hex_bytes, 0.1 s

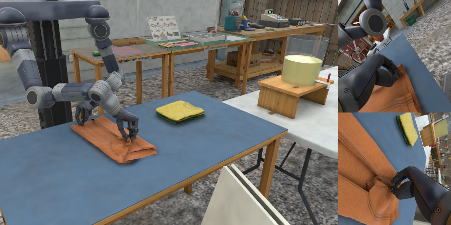R -151 598 1064, 15 93 -33, 70 13 71, 0, tips 17 44 122, 24 57 125, 7 56 124, -10 43 56, -22 42 51. L -391 611 1233, -22 95 -20, 69 30 65, 0, tips 16 -44 122, 23 -56 125, 6 -53 124, -10 -43 56, -22 -42 51. Base. Camera 639, 1 41 91, 100 -3 0

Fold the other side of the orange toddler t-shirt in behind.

7F4827804800800800FFD800800800800800800800800800800800800800800800805820805800800800FFF800800800800800800800800800800800800800800800800800800
